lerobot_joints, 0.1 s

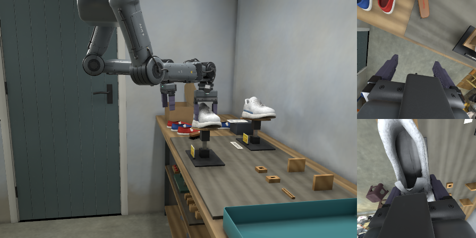R joints 13 -6 -43 80 10 -97 -56, 408 36 194, 0 -8 -100, 100 1 0, 70. L joints -26 -4 8 121 22 -90 -17, 282 312 200, 7 1 -100, 22 -98 0, 94. Torso joints 727. Base. Camera 65 -1234 463, 17 96 -21, 99 -17 2
{"right_j1.pos": 13.0, "right_j2.pos": -6.4, "right_j3.pos": -43.5, "right_j4.pos": 79.9, "right_j5.pos": 9.7, "right_j6.pos": -96.8, "right_j7.pos": -56.5, "right_grip.pos": 74, "left_j1.pos": -26.2, "left_j2.pos": -3.6, "left_j3.pos": 7.5, "left_j4.pos": 120.7, "left_j5.pos": 22.0, "left_j6.pos": -90.1, "left_j7.pos": -17.5, "left_grip.pos": 100, "t1.pos": 727.4, "forward.pos": 0.0, "left.pos": 0.0, "turn_left.pos": 0.0}

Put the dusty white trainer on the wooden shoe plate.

{"right_j1.pos": 13.0, "right_j2.pos": -6.4, "right_j3.pos": -43.5, "right_j4.pos": 79.9, "right_j5.pos": 9.7, "right_j6.pos": -96.8, "right_j7.pos": -56.4, "right_grip.pos": 100, "left_j1.pos": -26.2, "left_j2.pos": -3.6, "left_j3.pos": 7.5, "left_j4.pos": 120.7, "left_j5.pos": 22.0, "left_j6.pos": -90.1, "left_j7.pos": -17.5, "left_grip.pos": 100, "t1.pos": 727.5, "forward.pos": 0.2, "left.pos": 0.1, "turn_left.pos": 0.0}
